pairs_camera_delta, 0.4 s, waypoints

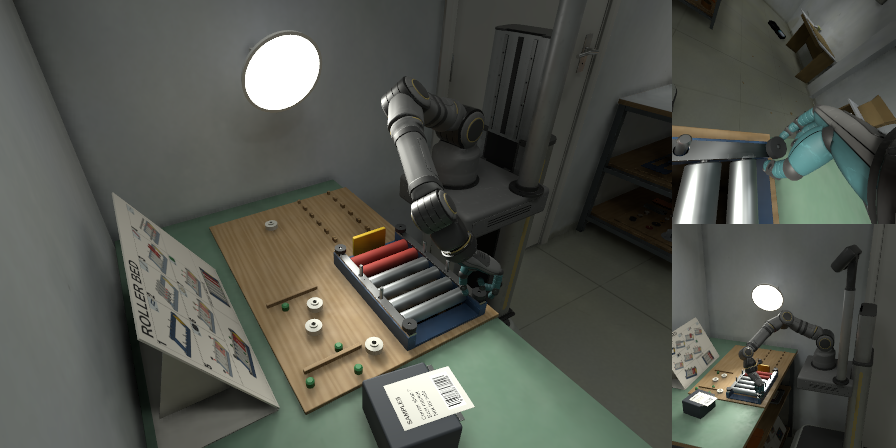R 285 137 828, 3 83 56, 98 8 -19, 23, tips 13 14 104, 13 64 106, 6 36 62. Base. Camera 647, -4 -83 -55

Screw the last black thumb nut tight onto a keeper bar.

rotation rx=+0.0 ry=+0.0 rz=+0.1 grip=-8 thumb thumb_x=+0 thumb_y=+4 thumb_z=+1 index index_x=+0 index_y=-8 index_z=-1 middle middle_x=+0 middle_y=+1 middle_z=-1 | base forward=+0 left=+0 turn_left=+0.0
